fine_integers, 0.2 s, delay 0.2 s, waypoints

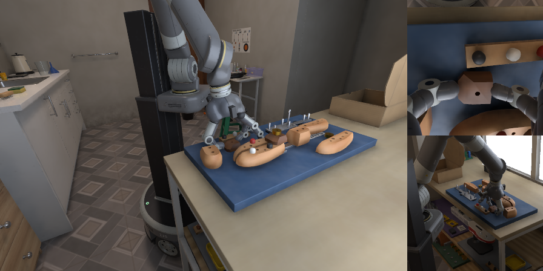R 367 -306 37, 13 12 -98, 72 67 18, 42, tips 0 -34 158, 30 106 172, 0 32 160, -30 100 173. Base. Camera 497 -854 343, -34 83 -43, 93 36 -5
36719,-30629,3725,12237,28002,2543,4223,0,-3383,15785,3034,10562,17175,0,3170,15962,-3034,10049,17339,0,0,0

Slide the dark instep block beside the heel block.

34073,-32370,3681,12274,27987,2535,2719,0,-3080,15676,3034,11112,16758,0,2603,15804,-3034,10037,17348,40,0,-1
